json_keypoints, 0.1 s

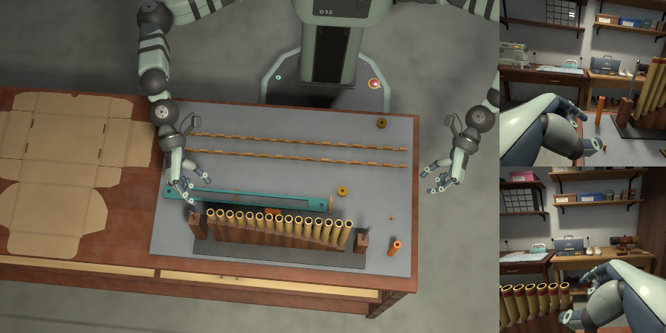R 653 -304 276, 41 71 -56, 91 -39 18, 34, tips 13 7 105, 13 71 106, 5 37 62, -9 34 55. L 544 250 147, 33 -77 -54, -94 -33 -10, 20, tips 13 -17 104, 13 -62 105, 5 -37 62, -9 -34 55. Base. Camera 1066 -74 1664, -33 -8 -94, -10 99 -5
{"right": {"points": [603.7, -389.9, 343.9, 628.9, -293.8, 271.3, 678.0, -314.8, 280.8], "thumb": [12.6, 6.9, 104.6], "index": [12.6, 71.0, 106.5], "middle": [5.2, 36.6, 62.1], "ring": [-8.5, 33.9, 55.2]}, "left": {"points": [504.4, 342.5, 211.5, 525.4, 243.1, 144.6, 562.5, 256.2, 148.6], "thumb": [12.6, -17.3, 104.5], "index": [12.8, -61.9, 104.9], "middle": [5.4, -37.0, 61.8], "ring": [-8.5, -33.5, 55.1]}, "base": [0.0, 0.0, 0.000]}

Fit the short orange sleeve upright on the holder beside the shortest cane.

{"right": {"points": [600.1, -372.5, 335.8, 607.1, -283.2, 250.9, 662.4, -292.6, 265.3], "thumb": [12.5, 4.9, 104.2], "index": [12.7, 74.4, 105.3], "middle": [5.2, 36.6, 61.9], "ring": [-8.5, 34.0, 55.0]}, "left": {"points": [504.7, 342.6, 211.3, 525.7, 243.2, 144.4, 562.9, 256.3, 148.4], "thumb": [12.8, -17.2, 104.5], "middle": [5.4, -37.1, 61.9], "ring": [-8.5, -33.5, 55.2]}}
